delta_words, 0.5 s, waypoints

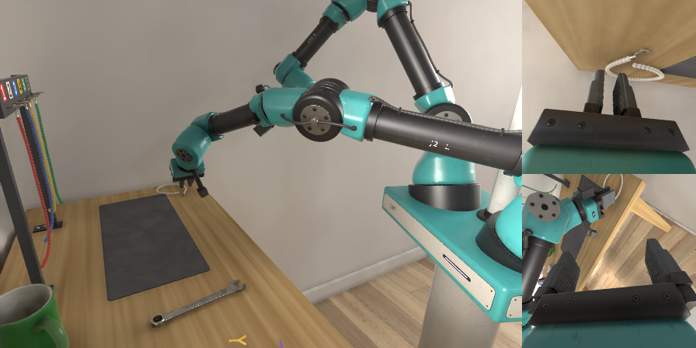R -16 194 1008, -76 60 -25, 18 56 81, 94. L -245 362 946, -29 76 58, -89 1 -45, 16. Camera 397, 0 34 94, 100 1 0

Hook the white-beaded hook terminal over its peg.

L left 4 down 16 away 7 ccw 1
